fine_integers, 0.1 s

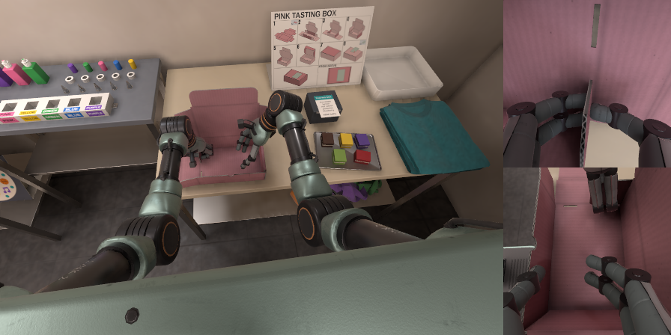R 557 -33 93, 2 52 -85, 100 -1 2, 48, tips 0 -60 146, 12 7 147, -12 4 147. L 603 120 14, 22 -12 -97, 4 99 -11, 0, tips 0 10 129, 12 -5 131, -12 -5 131. Base. Camera 120 -9 747, 49 -6 -87, -13 -99 0
55663,-3306,9273,-19183,-19198,-5652,4833,0,-6015,14565,1152,686,14670,-1152,370,14677,60305,12011,1433,345,29152,-1683,0,0,1007,12865,1151,-520,13089,-1152,-528,13122,0,0,0

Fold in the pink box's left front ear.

55654,-2269,6104,-19601,-18626,-5638,3736,0,-4928,14567,1152,473,14672,-1152,383,14675,60307,12015,1380,339,29141,-1718,0,0,100,12346,1151,174,12693,-1151,419,12476,-1,8,4
